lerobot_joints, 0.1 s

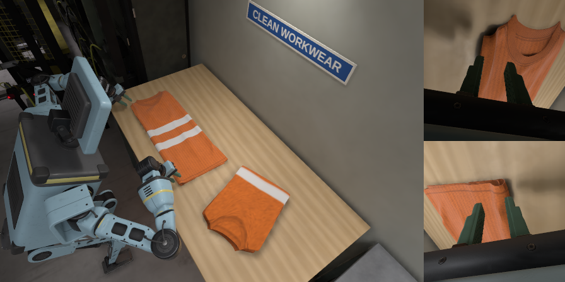R joints 118 55 -75 138 -117 95 -8, 474 -214 65, 52 -1 -85, -85 4 -52, 30. L joints 108 90 -66 133 71 -70 -46, 474 398 66, 55 -1 -84, 84 -3 55, 30. Torso joints 275. Base. Camera 264 -805 1104, 36 52 -78, 84 -54 3
{"right_j1.pos": 118.3, "right_j2.pos": 55.3, "right_j3.pos": -75.2, "right_j4.pos": 138.4, "right_j5.pos": -117.1, "right_j6.pos": 94.6, "right_j7.pos": -8.3, "right_grip.pos": 27, "left_j1.pos": 107.9, "left_j2.pos": 90.1, "left_j3.pos": -66.4, "left_j4.pos": 132.6, "left_j5.pos": 71.4, "left_j6.pos": -70.4, "left_j7.pos": -46.2, "left_grip.pos": 28, "t1.pos": 274.8, "forward.pos": 0.0, "left.pos": 0.0, "turn_left.pos": 0.0}

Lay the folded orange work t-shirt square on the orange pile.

{"right_j1.pos": 121.6, "right_j2.pos": 51.7, "right_j3.pos": -72.9, "right_j4.pos": 135.6, "right_j5.pos": -108.7, "right_j6.pos": 98.7, "right_j7.pos": -3.5, "right_grip.pos": 32, "left_j1.pos": 111.0, "left_j2.pos": 84.7, "left_j3.pos": -63.2, "left_j4.pos": 129.3, "left_j5.pos": 77.3, "left_j6.pos": -79.9, "left_j7.pos": -51.8, "left_grip.pos": 32, "t1.pos": 274.6, "forward.pos": 0.0, "left.pos": 0.0, "turn_left.pos": 0.0}
